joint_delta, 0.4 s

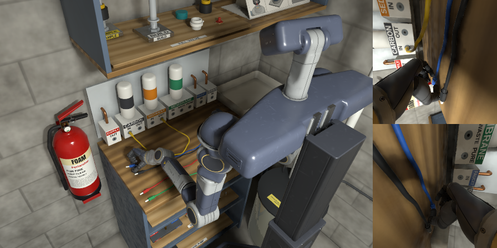R joints 15 13 -30 74 -43 -50 4, 564 -265 6, 18 -71 -68, 97 25 0, 14, tips 17 27 106, 17 67 108, 6 43 74, -10 40 66, -22 40 59. L joints 32 9 -38 79 -35 -39 -11, 556 297 2, 26 68 -68, -93 36 -1, 13, tips 17 -27 106, 17 -67 108, 6 -43 74, -10 -40 66, -22 -39 59. Torso joints 717. Base. Camera -330 622 1040, 62 -45 -65, -58 -82 1

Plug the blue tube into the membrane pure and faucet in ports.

R499503500481495514510499t501501500i500500500m500500500r500500500l501500499 L497500499498499497503501t500500500i500500499m500500500r500500499l501500500 B500500500
